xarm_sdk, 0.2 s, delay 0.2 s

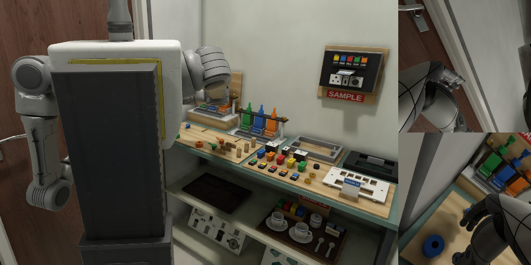R 713 -84 80, 0 -1 -100, 75 -66 1, 49, tips 13 18 134, 25 84 135, 7 83 135, -11 43 71. L 204 319 441, -28 34 90, 0 -94 35, 104, tips 9 10 133, 25 -112 135, 6 -113 135, -11 -113 131. Base. Camera -701 -161 612, 92 -5 -39, -6 -100 0
right.set_servo_cartesian([712.7, -83.8, 80.4, 179.4, 0.5, 48.4])
right.set_gripper_position(403)
right.move_thumb(13.3, 18.2, 134.0)
right.move_index(25.5, 83.7, 135.0)
right.move_middle(7.0, 83.4, 135.3)
right.move_ring(-10.6, 43.4, 71.2)
left.set_servo_cartesian([204.4, 318.9, 440.9, 21.4, 15.4, -173.9])
left.set_gripper_position(850)
left.move_thumb(8.8, 10.0, 133.1)
left.move_index(24.9, -112.4, 134.9)
left.move_middle(6.5, -112.6, 135.3)
left.move_ring(-11.4, -113.2, 131.3)
base.move(0.0, 0.0, 0.0)

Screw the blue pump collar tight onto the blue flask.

right.set_servo_cartesian([721.5, -45.7, 63.1, 179.9, 0.3, 47.9])
right.set_gripper_position(404)
right.move_thumb(12.9, 18.1, 133.9)
right.move_index(25.5, 83.8, 135.0)
right.move_ring(-10.6, 43.9, 71.1)
left.set_servo_cartesian([204.4, 319.7, 440.6, 21.2, 15.4, -173.9])
base.move(-0.1, 0.1, 0.0)
